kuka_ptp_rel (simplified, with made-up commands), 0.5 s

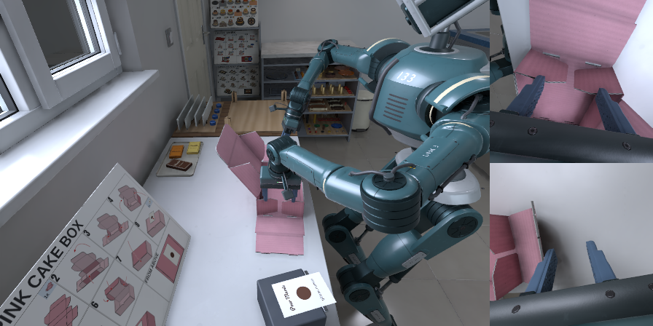R joints 90 71 -116 128 -119 51 -110, 388 -244 59, 31 19 -93, -3 -98 -21, 42. L joints 79 42 -94 104 -91 68 -35, 432 106 77, -3 -28 -96, 99 -11 0, 73. Torso joints 344. Base. Camera 512 782 641, 3 -84 -54, -100 -1 -4

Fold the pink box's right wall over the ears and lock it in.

R: PTP_REL {A1 -0.34, A2 -2.97, A3 -0.66, A4 -1.59, A5 4.39, A6 -11.99, A7 -1.67}
L: PTP_REL {A1 0.18, A2 0.06, A3 0.08, A4 0.15, A5 0.12, A6 0.16, A7 0.09}
L: GRIP(73.5)
SET_torso({t1 -1.6})
